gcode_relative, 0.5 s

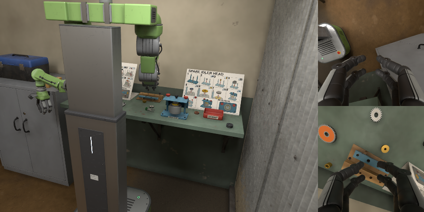R 587 -51 106, 7 5 -100, -52 86 1, 29, tips 19 -23 147, 18 22 147, -18 22 147, -18 -23 147. L 146 572 -12, 0 0 -100, 34 94 0, 24, tips 19 20 146, 18 -20 147, -18 -20 147, -18 19 147. Base. Camera -989 -559 626, 89 25 -37, 28 -96 4

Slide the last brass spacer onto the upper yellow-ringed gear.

T1 G91 G1 X64.4 Y-90.1 Z-19.3 A0.8 B-1.5 C-13.6 S29.9
T2 G91 G1 X0.0 Y0.0 Z0.0 A0.0 B0.0 C0.0 S23.4
